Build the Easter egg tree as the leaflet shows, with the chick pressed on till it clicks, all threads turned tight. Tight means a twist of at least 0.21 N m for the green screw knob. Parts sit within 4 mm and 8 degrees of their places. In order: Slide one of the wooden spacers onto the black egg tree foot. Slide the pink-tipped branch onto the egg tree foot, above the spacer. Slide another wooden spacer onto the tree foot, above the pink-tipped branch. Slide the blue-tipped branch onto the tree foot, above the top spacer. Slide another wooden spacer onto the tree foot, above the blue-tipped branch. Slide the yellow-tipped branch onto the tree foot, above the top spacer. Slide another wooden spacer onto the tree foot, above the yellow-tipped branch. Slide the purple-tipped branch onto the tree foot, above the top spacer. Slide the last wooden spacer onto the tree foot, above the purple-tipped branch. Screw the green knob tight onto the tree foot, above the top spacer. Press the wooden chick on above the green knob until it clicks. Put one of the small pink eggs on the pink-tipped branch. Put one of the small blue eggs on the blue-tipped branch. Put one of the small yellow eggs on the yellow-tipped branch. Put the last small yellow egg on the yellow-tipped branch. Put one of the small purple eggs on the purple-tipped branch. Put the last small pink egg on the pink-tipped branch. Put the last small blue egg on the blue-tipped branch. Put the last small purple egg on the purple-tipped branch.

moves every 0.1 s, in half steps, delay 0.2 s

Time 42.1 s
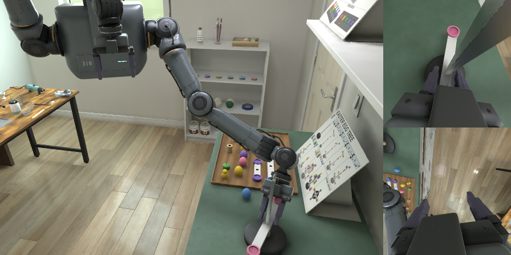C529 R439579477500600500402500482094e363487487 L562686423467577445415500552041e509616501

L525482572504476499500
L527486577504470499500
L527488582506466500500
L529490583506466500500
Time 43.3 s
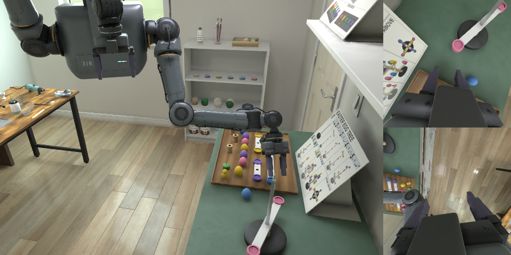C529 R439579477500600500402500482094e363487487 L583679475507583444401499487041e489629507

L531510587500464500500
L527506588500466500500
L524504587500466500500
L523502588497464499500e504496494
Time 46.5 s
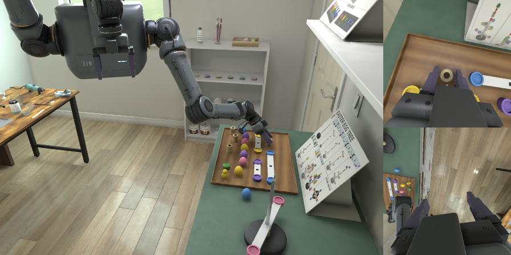C529 R439579477500600500402500482094e363487487 L600699569563577486479500402041e508627514

hold
L500500500500500500472
hold
hold
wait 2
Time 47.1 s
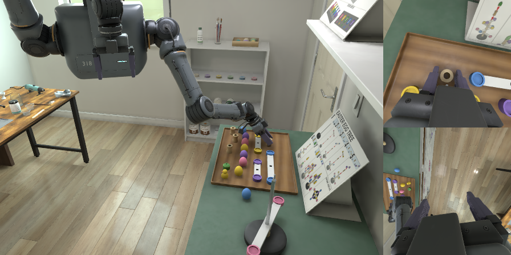C529 R439579477500600500402500482094e363487487 L600699570563577486479500402040e508627515

hold
hold
hold
L500490500
L499478498
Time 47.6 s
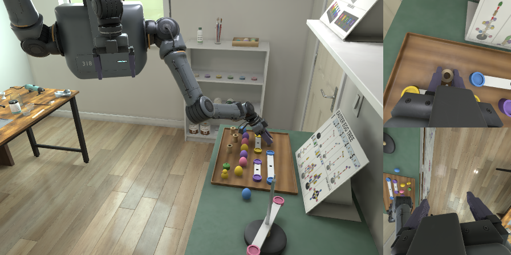C529 R439579477500600500402500482094e363487487 L600699570563577486479500402027e508627515

L499462496
L499448487500504500500
L498444467500512500500
L494450445500520500500
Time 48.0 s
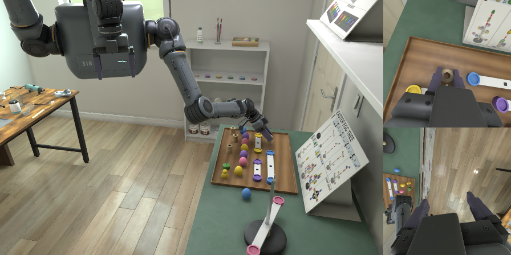C529 R439579477500600500402500482094e363487487 L600693569563577486479500402027e507627513

L492456422500528500500
L490460405500534500500
L489462397500536500500
L486464396499536498500
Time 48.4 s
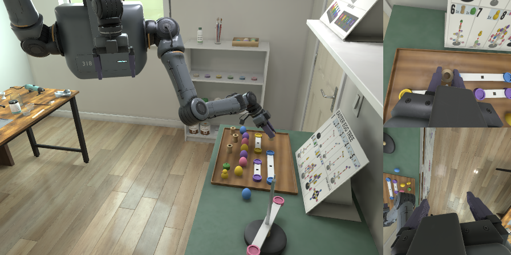C529 R439579477500600500402500482094e363487487 L598681552558577474459500409027e499626507

L487464398497536499500
L487464398498534501500
L485464399500534500500
L482466398500534500500
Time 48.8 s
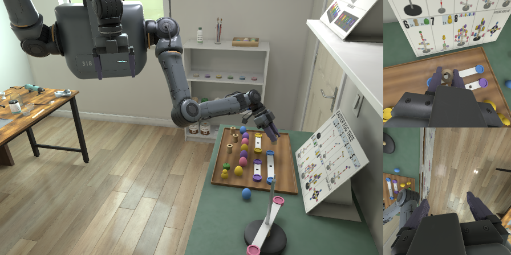C529 R439579477500600500402500482094e363487487 L595673529549577459436500423027e492625503

L482466398498534501500
L481464400498534501500
L481464400500534500500
L480462403500532500500
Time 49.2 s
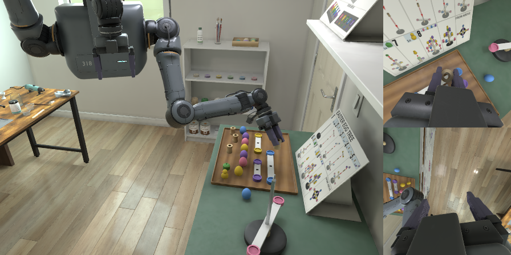C529 R439579477500600500402500482094e363487487 L591665506537577448418500442027e487625501

L479460405498530501500
L478458403498530501500
L479454405500528500500
L478452408500526500500
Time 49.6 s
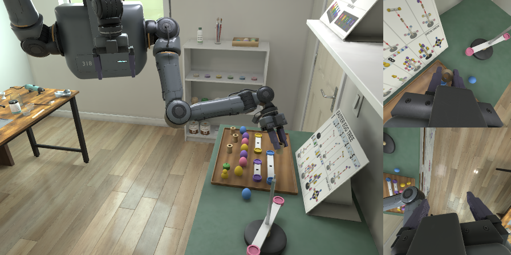C529 R439579477500600500402500482094e363487487 L586656485523577441407500463027e486624500

L476452409498526501500
L474452409498526501500
L470452411499526498500
L468454411500526500500
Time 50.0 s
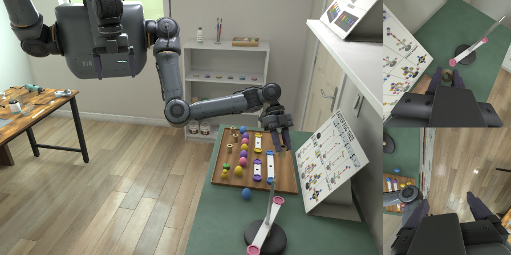C529 R439579477500600500402500482094e363487487 L581645464511577437402500483027e487622497

L464458411498528501500
L464458411498528501500
L460460411500526500500
L458462413500526500500
